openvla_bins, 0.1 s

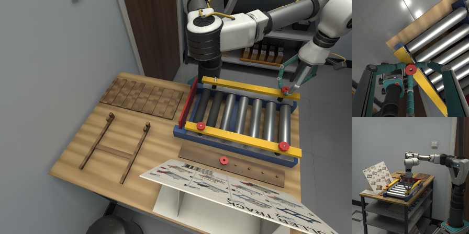R 431 -107 724, -5 58 82, -99 7 -11, 27, tips 0 -20 199, 18 9 199, -17 10 199. Base. Camera 683, -7 -57 -82

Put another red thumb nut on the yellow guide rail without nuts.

128 128 128 128 128 128 42 128 128 128 128 129 128 128 128 128 128 128 128
